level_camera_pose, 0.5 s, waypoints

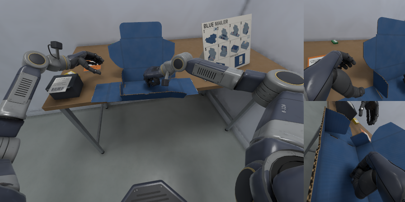R -13 423 503, -12 97 21, -91 -19 37, 0, tips 21 44 81, 17 48 124, 6 44 74, -10 40 66, -22 39 60. L -266 323 535, 73 66 19, 6 21 -98, 67, tips 15 -5 124, 21 -88 125, 4 -88 125, -12 -88 122, -28 -91 109. Base. Head -8 48. Camera 1238, 0 74 67, 100 0 0
R497606376488597521409481537000t500500500i500500500m500500500r500500500l500500500 L434581384573566519506521402067t500500500i500500500m500500500r500500500l500500500 B500500500 E500500

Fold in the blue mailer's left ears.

R497609376489597520409483537000i498515503 L448579392579560514506516402068i500501500 E501500
